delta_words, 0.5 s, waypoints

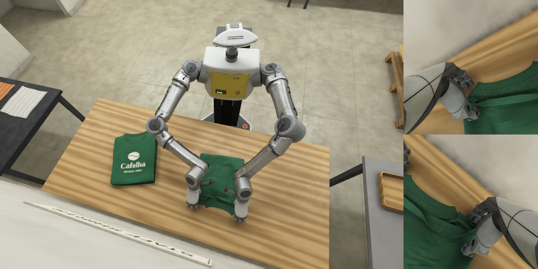R -97 1192 205, 5 97 22, -26 23 -94, 65, tips 12 10 134, 25 91 136, 7 91 136, -12 92 131. L 124 1195 138, 0 98 18, 3 -18 98, 59, tips 12 -13 134, 25 -88 136, 7 -89 136, -11 -89 131. Base. Camera 1220, -5 89 46, 100 6 0

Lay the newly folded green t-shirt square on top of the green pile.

R down 7 tipaway 0 open 1t500500500i500501500m500501499r500500500 L left 1 down 6 tipaway 0 open 1t500500500i500500500m500500500r500500500 B500500500
